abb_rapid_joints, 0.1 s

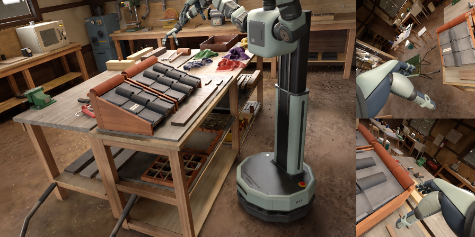R joints 154 48 -57 71 -46 -25 -7, 433 -638 1120, 22 27 -94, 91 -40 9, 81, tips 12 -10 103, 18 89 104, 3 89 106, -11 90 102. L joints 158 15 54 81 68 -33 -27, 519 118 1357, 0 0 -100, -100 0 0, 81, tips 13 10 103, 18 -89 104, 3 -89 105, -11 -90 102. Torso joints 816. Base. Camera 958 1301 1516, -22 -87 -44, -94 31 -14
T_ROB_R: MoveAbsJ [154.3,48.3,-56.5,70.8,-45.9,-24.5,-7.2], vmax, fine, tool0;
T_ROB_R: g_MoveTo 80.6;
T_ROB_R: Set_thumb [12.4,-10.1,103.3];
T_ROB_R: Set_index [17.8,89.0,104.3];
T_ROB_R: Set_middle [3.1,89.3,105.7];
T_ROB_R: Set_ring [-11.0,90.4,102.5];
T_ROB_L: MoveAbsJ [157.6,14.9,53.8,80.7,67.5,-33.4,-26.9], vmax, fine, tool0;
T_ROB_L: g_MoveTo 80.6;
T_ROB_L: Set_thumb [12.6,10.3,103.3];
T_ROB_L: Set_index [17.7,-89.0,104.3];
T_ROB_L: Set_middle [3.4,-89.5,105.3];
T_ROB_L: Set_ring [-10.6,-90.1,102.1];
Set_torso [815.8];
Set_base [0.0,0.0,0.0];

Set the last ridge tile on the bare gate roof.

T_ROB_R: MoveAbsJ [156.6,37.6,-70.9,85.4,-52.8,-17.5,-5.8], vmax, fine, tool0;
T_ROB_R: Set_thumb [12.4,-9.5,103.5];
T_ROB_R: Set_index [17.8,88.7,104.4];
T_ROB_R: Set_middle [3.2,89.5,105.7];
T_ROB_R: Set_ring [-10.9,90.3,102.5];
T_ROB_L: MoveAbsJ [157.6,14.8,53.7,80.6,67.5,-33.4,-27.0], vmax, fine, tool0;
